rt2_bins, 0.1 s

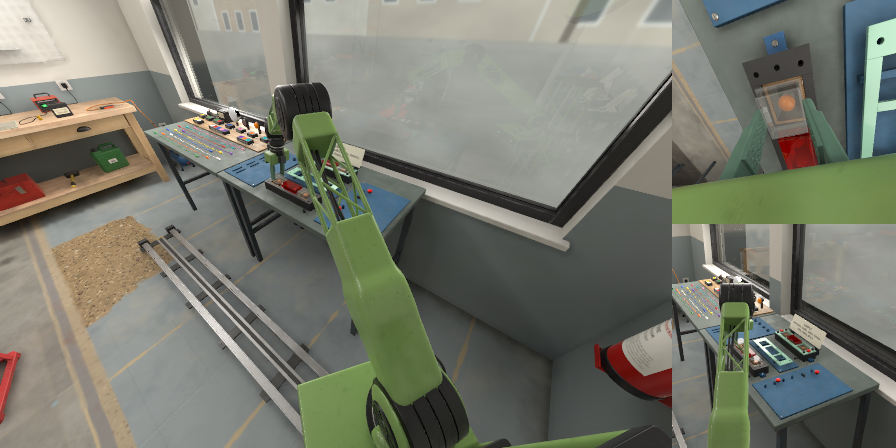R 1059 179 890, 1 14 -99, 59 -80 -11, 46. Base. Head -16 42. Camera 20 172 1474, 71 -20 -67, -28 -96 0

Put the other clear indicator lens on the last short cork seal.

0 128 128 126 128 128 128 165 128 128 128 128 128
